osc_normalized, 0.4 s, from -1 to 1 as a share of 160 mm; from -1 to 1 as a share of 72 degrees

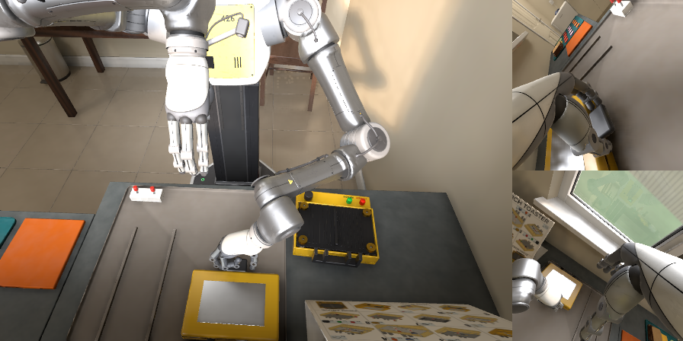R 561 38 443, 0 0 -100, 100 0 0, 104, tips 9 -10 133, 25 112 135, 7 113 135, -11 113 131. L 620 83 43, 19 0 -98, 2 100 0, 65, tips 12 -11 134, 26 -91 135, 7 -91 135, -11 -43 72. Base. Camera 949 150 836, -64 -3 -77, -4 100 0

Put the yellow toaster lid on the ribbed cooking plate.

[0.000, 0.000, 0.000, 0.000, 0.000, 0.000, -1.00, 0.000, 0.000, 0.000, 0.000, 0.000, 0.000, 0.000, 0.000, 0.000, 0.000, 0.000, 0.000, 0.000, 0.002, -0.011, -0.001, 0.003, 0.001, -0.15, 0.005, -0.021, -0.001, 0.000, 0.022, 0.000, -0.002, 0.018, -0.001, 0.000, 0.000, 0.000, 0.000, 0.000, 0.000]
